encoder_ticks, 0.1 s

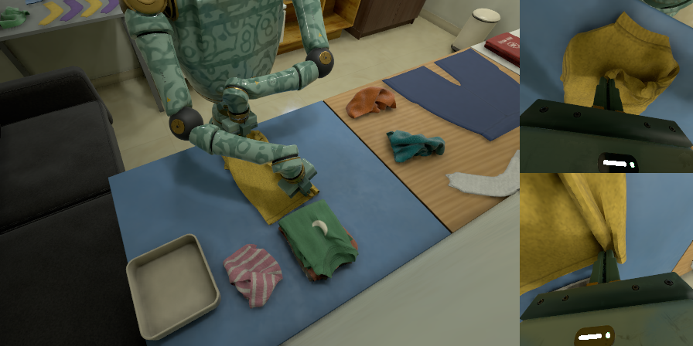R joints 44 11 -47 69 69 -82 56, 543 -47 27, 19 37 -91, -8 93 37, 2. L joints 56 -6 -100 95 75 -106 138, 272 -116 37, 17 -6 -98, 3 100 -6, 2. Torso joints 382. Base. Camera 787 -421 746, -45 34 -83, 58 81 2
2546,2179,1517,2834,2834,1118,2680,2,2690,1981,908,3127,2899,838,3613,2,382,0,0,2048

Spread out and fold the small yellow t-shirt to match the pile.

2545,2180,1517,2836,2834,1117,2681,3,2690,1981,908,3126,2898,840,3611,4,382,0,0,2048
